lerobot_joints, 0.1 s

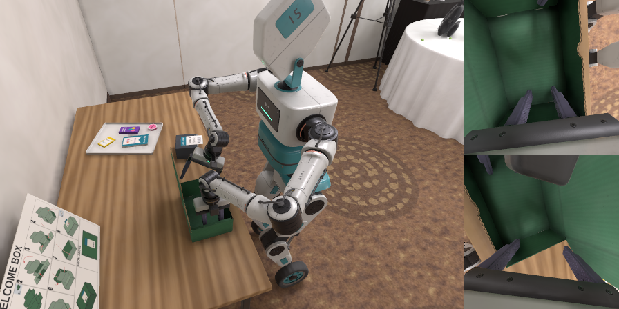R joints 90 9 -105 105 63 -88 32, 451 -16 81, 41 -14 -90, 83 -35 43, 115. L joints 77 44 -96 105 77 -78 -27, 430 188 15, 0 0 -100, -100 0 0, 50. Torso joints 351. Base. Camera 559 839 953, -23 -73 -65, -95 31 0
{"right_j1.pos": 89.6, "right_j2.pos": 9.0, "right_j3.pos": -104.7, "right_j4.pos": 104.6, "right_j5.pos": 63.0, "right_j6.pos": -87.5, "right_j7.pos": 31.8, "right_grip.pos": 90, "left_j1.pos": 76.8, "left_j2.pos": 43.7, "left_j3.pos": -95.9, "left_j4.pos": 104.9, "left_j5.pos": 76.8, "left_j6.pos": -77.9, "left_j7.pos": -27.0, "left_grip.pos": 39, "t1.pos": 351.3, "forward.pos": 0.0, "left.pos": 0.0, "turn_left.pos": 0.0}

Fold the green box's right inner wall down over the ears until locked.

{"right_j1.pos": 90.5, "right_j2.pos": 10.0, "right_j3.pos": -106.6, "right_j4.pos": 106.7, "right_j5.pos": 61.3, "right_j6.pos": -85.0, "right_j7.pos": 25.3, "right_grip.pos": 89, "left_j1.pos": 75.7, "left_j2.pos": 43.7, "left_j3.pos": -96.7, "left_j4.pos": 104.3, "left_j5.pos": 75.7, "left_j6.pos": -76.9, "left_j7.pos": -26.8, "left_grip.pos": 39, "t1.pos": 350.9, "forward.pos": 0.0, "left.pos": 0.1, "turn_left.pos": 0.0}
